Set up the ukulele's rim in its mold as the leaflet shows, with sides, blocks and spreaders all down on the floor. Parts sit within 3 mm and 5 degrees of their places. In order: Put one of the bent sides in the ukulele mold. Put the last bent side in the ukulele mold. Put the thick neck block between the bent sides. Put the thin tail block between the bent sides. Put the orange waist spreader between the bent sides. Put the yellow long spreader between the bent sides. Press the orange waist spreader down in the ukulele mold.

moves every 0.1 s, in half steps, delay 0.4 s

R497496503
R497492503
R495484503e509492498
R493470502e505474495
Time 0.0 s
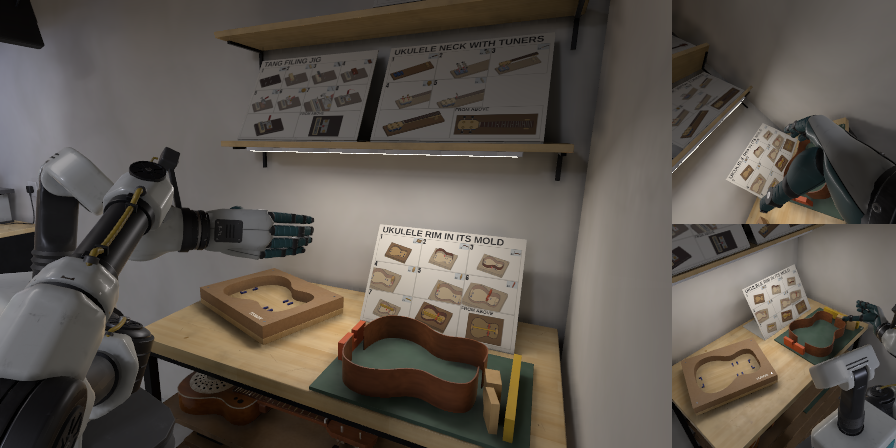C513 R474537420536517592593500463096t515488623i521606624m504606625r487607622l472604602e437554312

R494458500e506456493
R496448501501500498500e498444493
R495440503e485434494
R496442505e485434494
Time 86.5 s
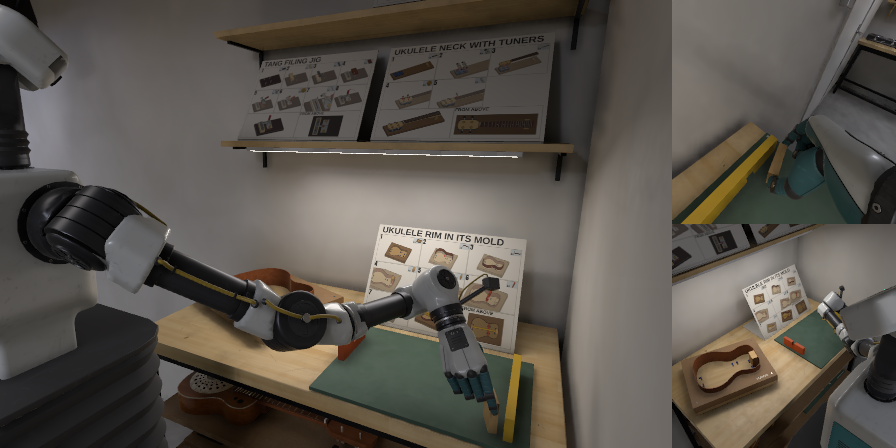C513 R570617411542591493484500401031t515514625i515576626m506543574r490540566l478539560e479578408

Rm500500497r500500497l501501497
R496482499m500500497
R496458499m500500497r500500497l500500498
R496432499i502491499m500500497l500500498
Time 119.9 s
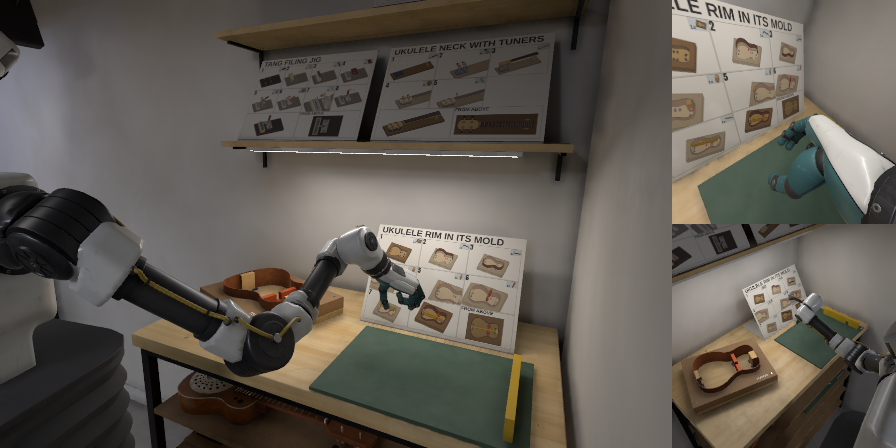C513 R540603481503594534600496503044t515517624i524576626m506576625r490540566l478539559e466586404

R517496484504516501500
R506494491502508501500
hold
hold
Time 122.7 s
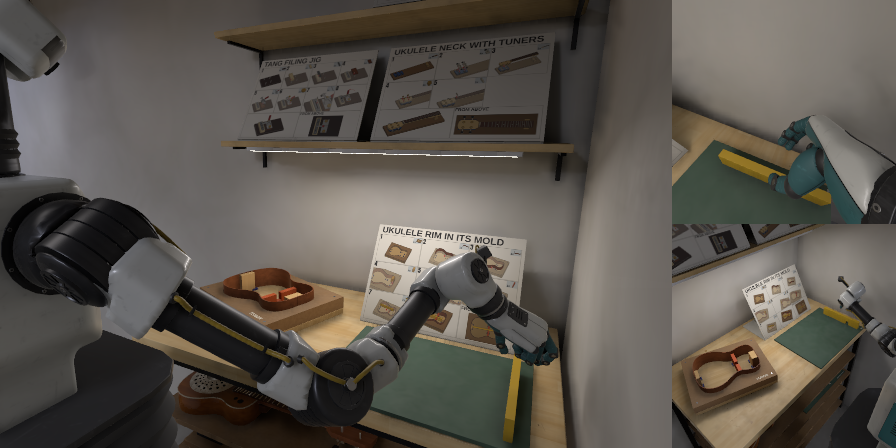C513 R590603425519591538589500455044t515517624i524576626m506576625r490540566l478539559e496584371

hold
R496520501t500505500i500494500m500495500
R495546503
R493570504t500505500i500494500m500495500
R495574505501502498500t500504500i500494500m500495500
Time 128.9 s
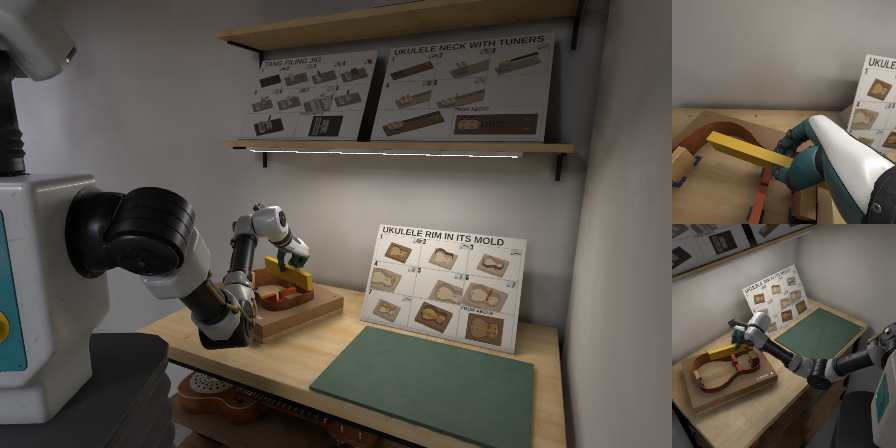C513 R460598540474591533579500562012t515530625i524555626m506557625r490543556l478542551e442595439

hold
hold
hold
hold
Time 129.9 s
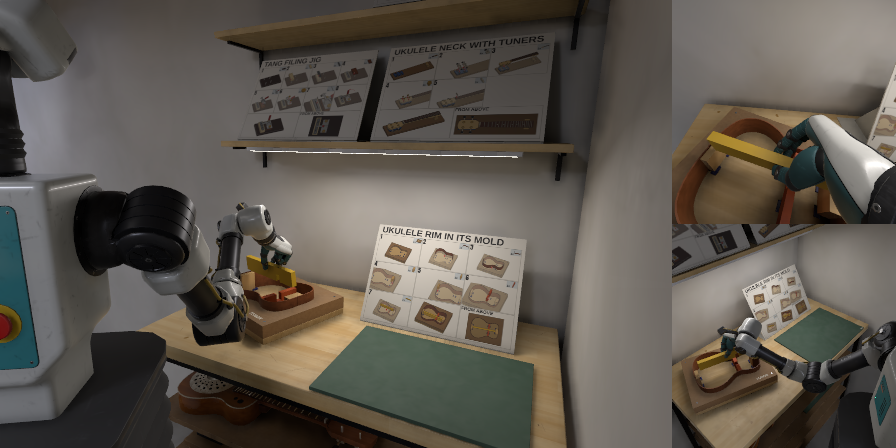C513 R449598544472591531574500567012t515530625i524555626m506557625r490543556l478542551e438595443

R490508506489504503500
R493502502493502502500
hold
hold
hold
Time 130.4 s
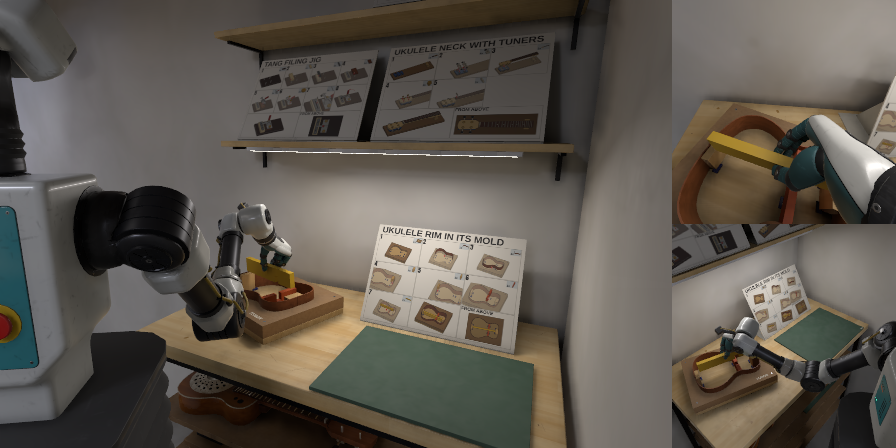C513 R448600545470591527575506565012t515530625i524555626m506557625r490543556l478542551e437593445

hold
hold
R499502498
R499508498
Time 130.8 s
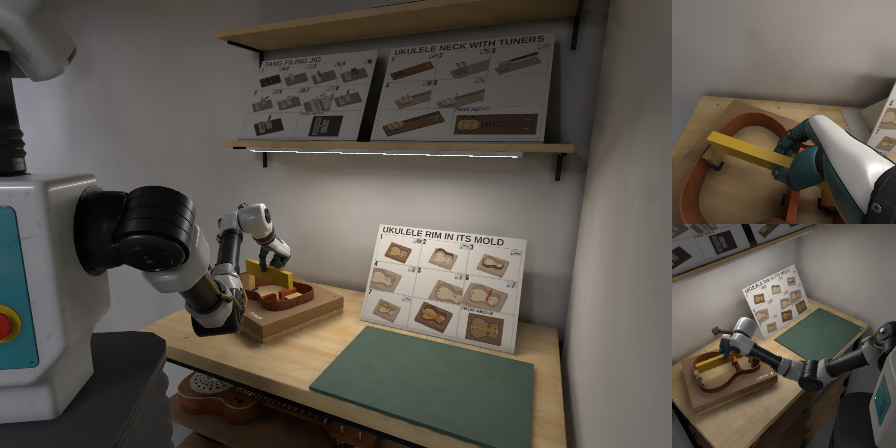C513 R448601546469592524576508565012t515530625i524555626m506557625r490543556l478542551e437592446

R499512498
R499510498
R496504501
R495500503
R496498501501500502500
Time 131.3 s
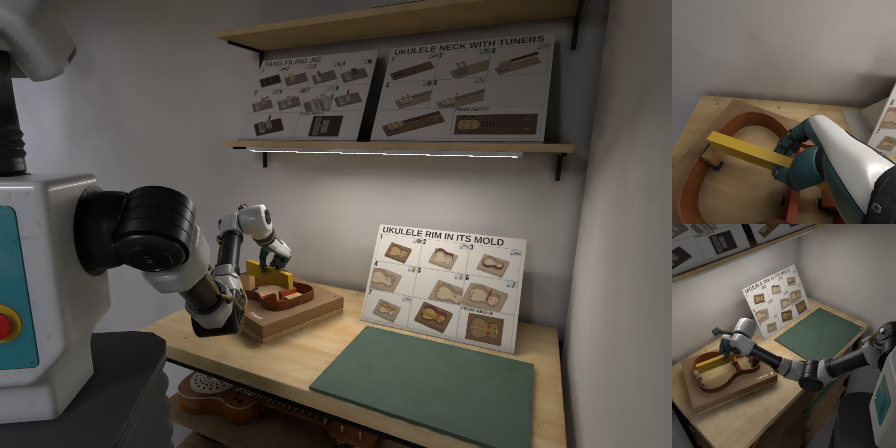C513 R448602546469592524576508565012t515530625i524555626m506557625r490543556l478542551e437592446

R499502498503500505500
R502506494505500505500
R502506494505500504500t502511498i498491497m500497499
R499508496
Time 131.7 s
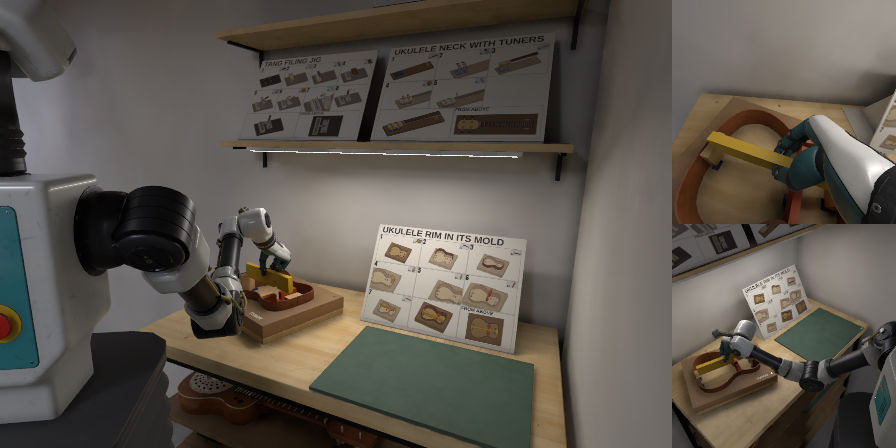C513 R447604546469592524576508565012t515530625i524555626m506557625r490543556l478542551e436592445

R499508498
R499504498
hold
hold
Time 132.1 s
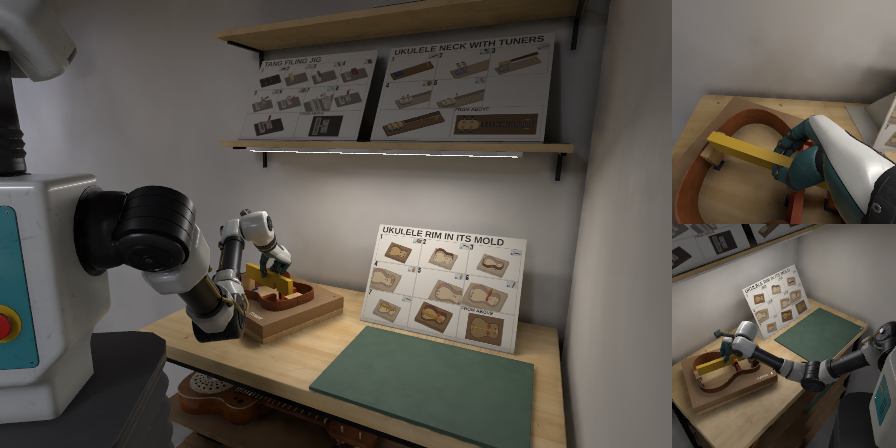C513 R448605546466590527576509565012t515529625i524555626m506557625r490543556l478542551e438594444

hold
hold
R499502498499500502500
R499508498499502504500
R499514498
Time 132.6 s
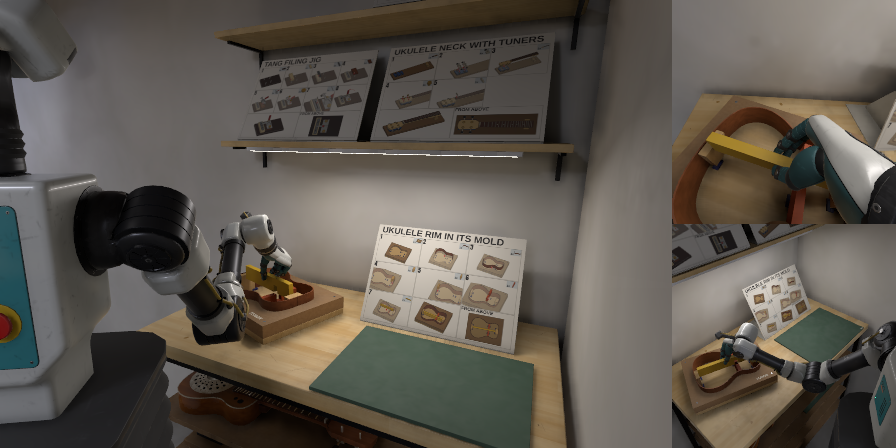C513 R448607546466590527576509565012t514529625i524555626m506557626r490543556l478542551e438595443

R499516498499500502500
R499516498
R501514498
R500510500
R499508498
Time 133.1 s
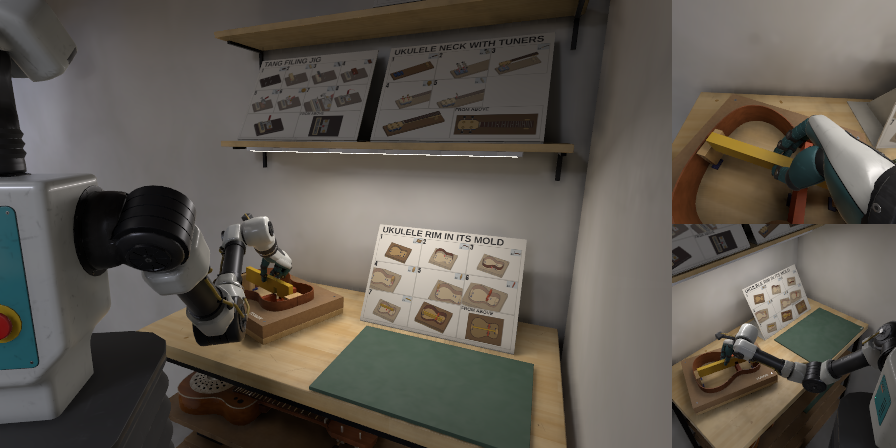C513 R448609546465590527576511564012t514529625i524555626m506557626r490543556l478542551e438595442

R497504497
hold
R497496497
R495496495
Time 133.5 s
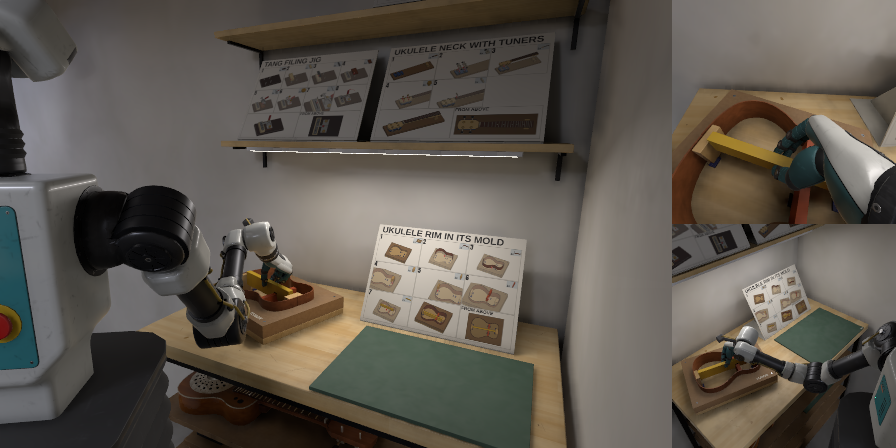C513 R448613546464590526576511564012t515529625i524555626m506557626r490543556l478542551e439596442

R497496495
hold
R501496498
R501498498
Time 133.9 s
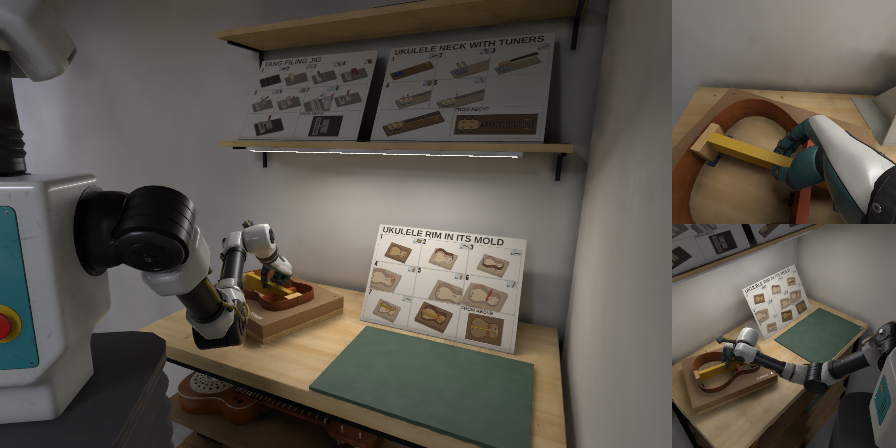C513 R448614546464590526576511564012t515529625i524555626m506557626r490543556l478542551e439596441

R501500498
R499500498
hold
hold
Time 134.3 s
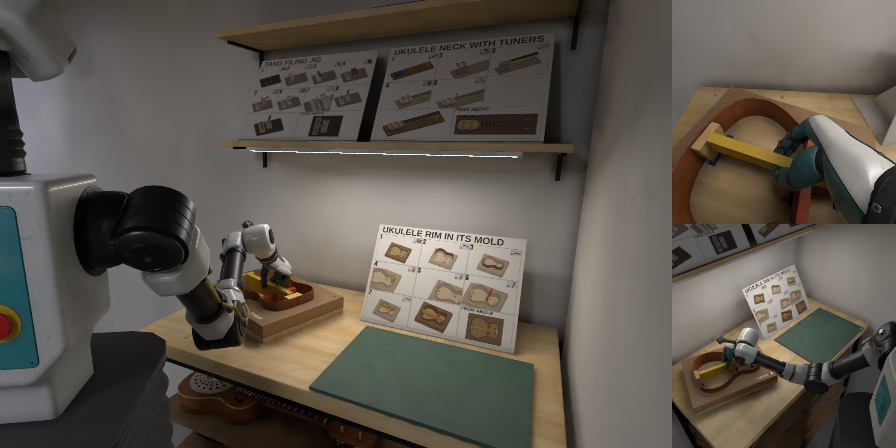C513 R448614546464590526576511564012t514529625i524555626m506557626r490543556l478542551e438596441

R499496498
R499500498
R499504498
R499508498
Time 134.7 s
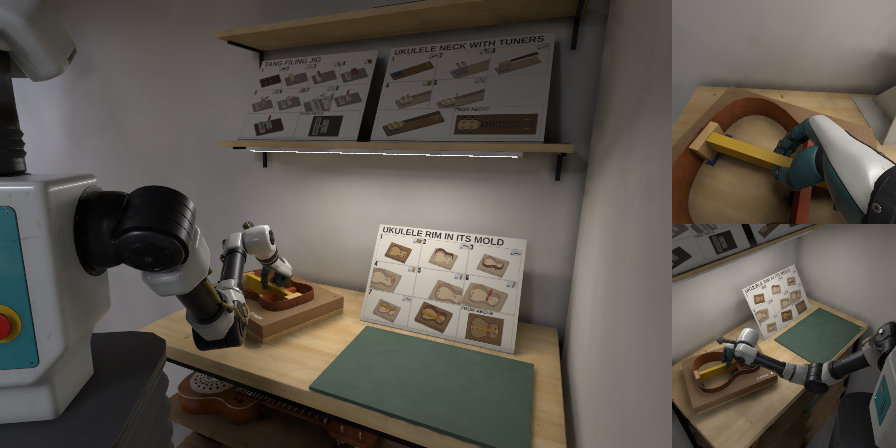C513 R448615546464590526576511564012t514529625i524555626m506557626r490543556l478542551e439596441

R499508498
R499510498
R499508498
R499508498
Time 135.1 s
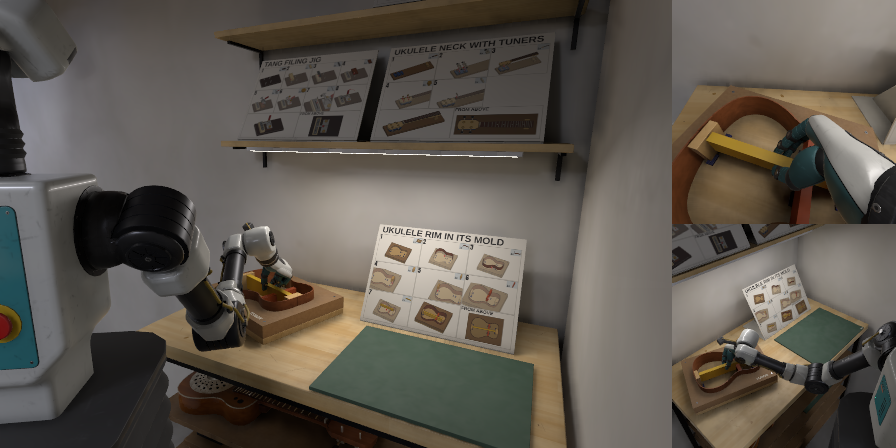C513 R448616546464590526576511564012t514529625i524555626m506557626r490543556l478542551e439597440

R499506498501502498500
hold
hold
R499500498
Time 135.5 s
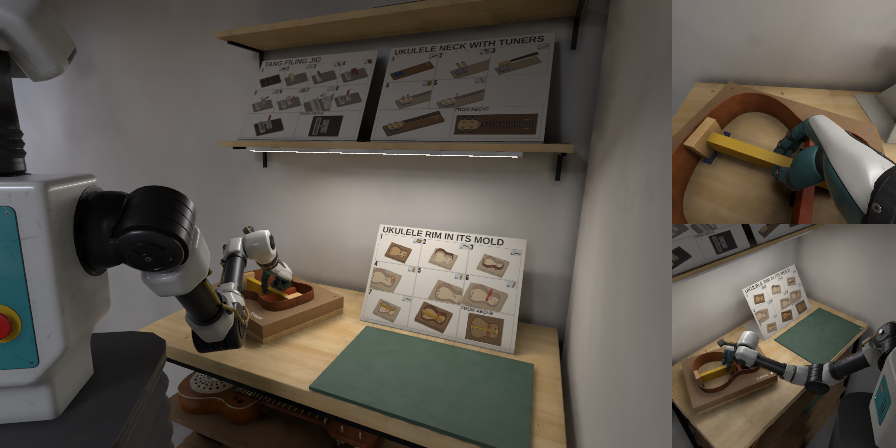C513 R448618546464590526576511564012t514529625i524555626m506557626r490543556l478542551e439597440

hold
R499496498
hold
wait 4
Rt502511497i499493497m500498499
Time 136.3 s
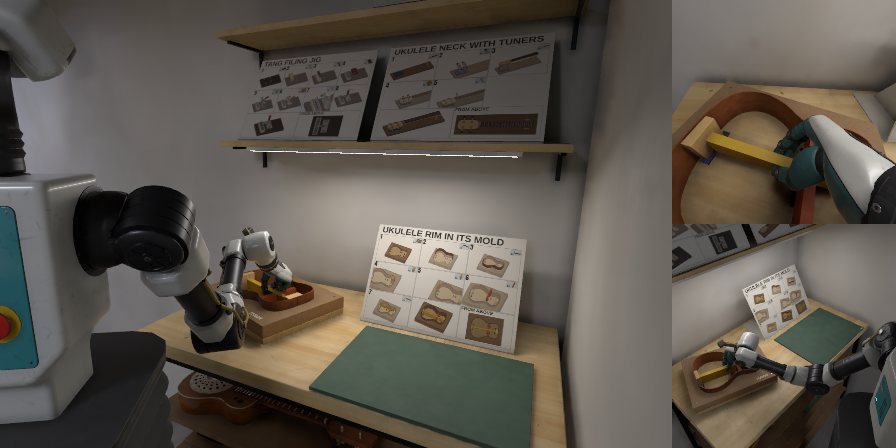C513 R448619546465590527576511564012t515529625i524555626m506557626r490543556l478542551e438597440

Rt501505499i499497499m500499500
Rt500499500i500501500m500501500
Rt500497500i499502500m500503500
Rt500495500i500504500m500505500
Rt500489499i500518500m500513500r500499502l500499501
Rt500480499i500526499m500523500r500498506l501498505
R497496497t501484499i500522499m500521499r500499504l500499504
Ri500513499m500514499r500497504l500499503
Rt500498500r500498504l500500502
hold
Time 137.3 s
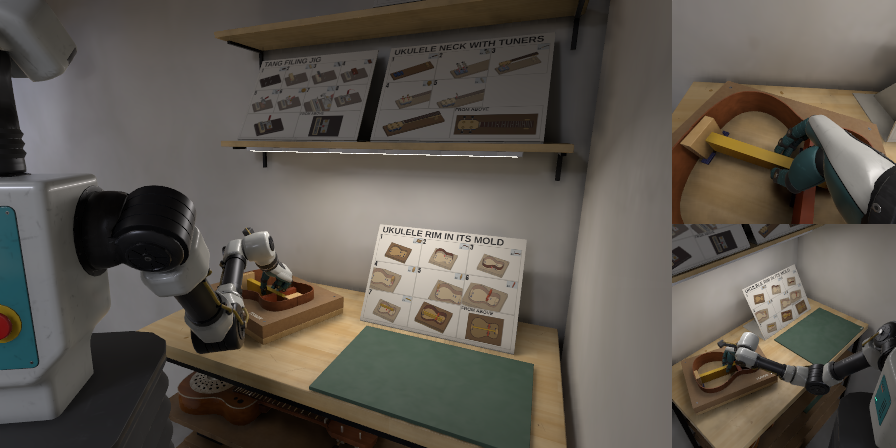C513 R448619546465590527576511564025t514523625i524562626m506564626r490543556l478541551e438597440

Rl501500502
Rr500500502
Rr500501502l500500502
Rr500501502l500500502
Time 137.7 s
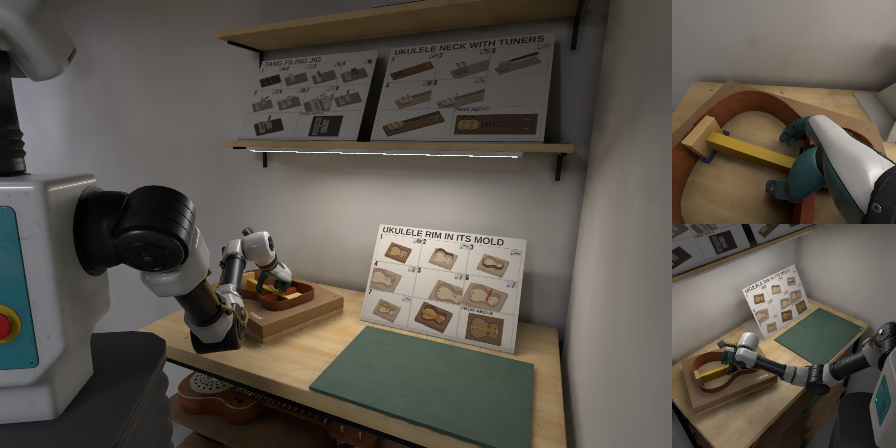C513 R448619546465590527576510564062t515508624i524585625m506585625r490540562l478540556e438597439

R498482499r500501502
R498460499
R499434498500498500500m500501501
R498420491
R493412481m500499500r500500499
R488412470
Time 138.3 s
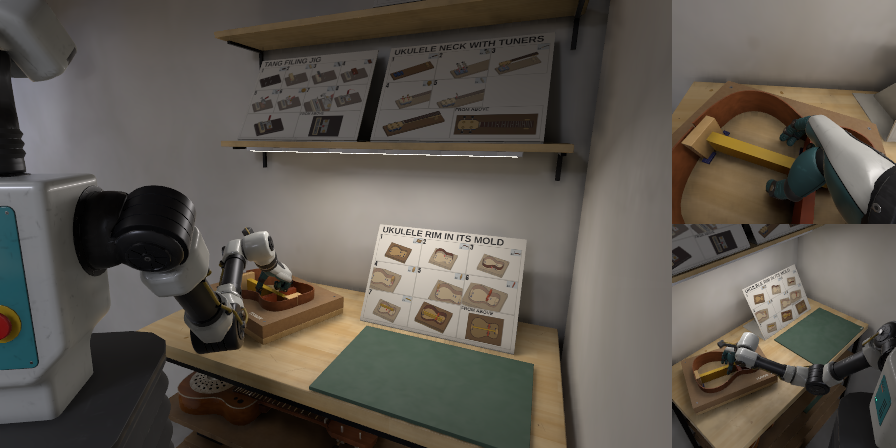C513 R448619546465590527576511564062t515508624i524585625m506585625r490540566l478540559e438597440

R485416463
R485426463
R488440470
R492456477
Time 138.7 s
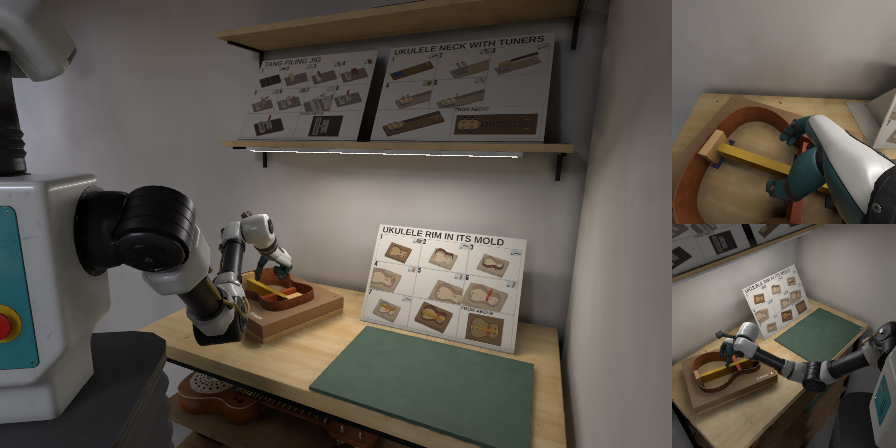C513 R448605544465590527576510564063t515508624i524585625m507586626r490540567l478540559e438594443

R495474486
hold
hold
hold
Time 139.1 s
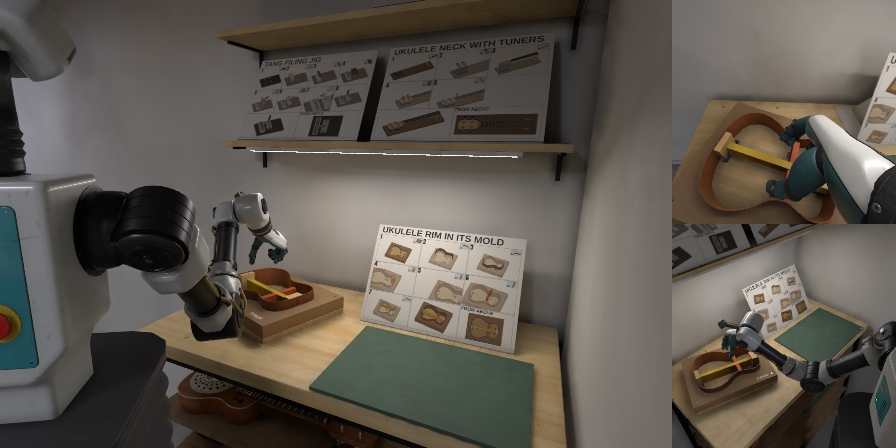C513 R445590538465590527576510564062t515508624i524585625m506585625r490540566l478540559e437593445

hold
hold
hold
hold
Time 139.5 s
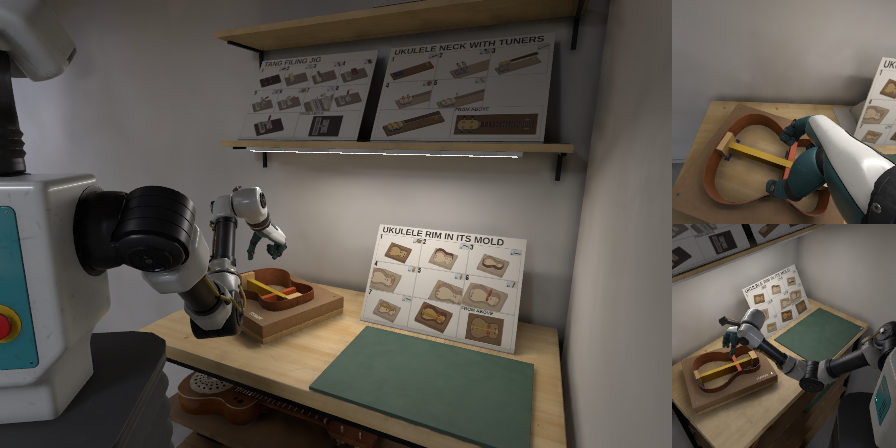C513 R445587536465590526576511564062t515508624i524585625m506585625r490540566l478540559e436592445

hold
hold
hold
hold
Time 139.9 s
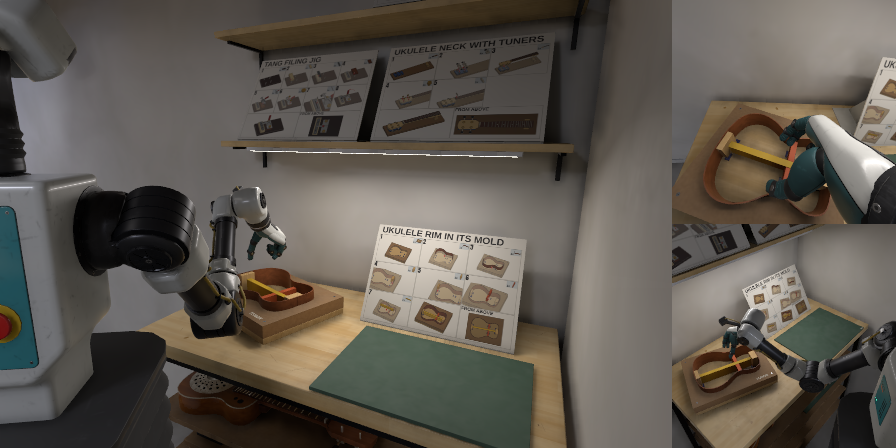C513 R445587536465590526576511564062t515508624i524585625m506585625r490540566l478540559e436592445

hold
hold
hold
hold
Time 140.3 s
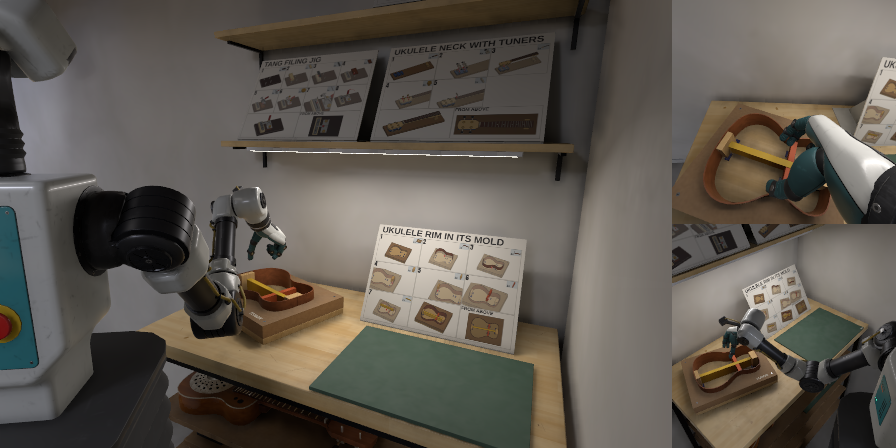C513 R445588536465590526576511564062t515508624i524585625m506585625r490540566l478540559e436592445

done
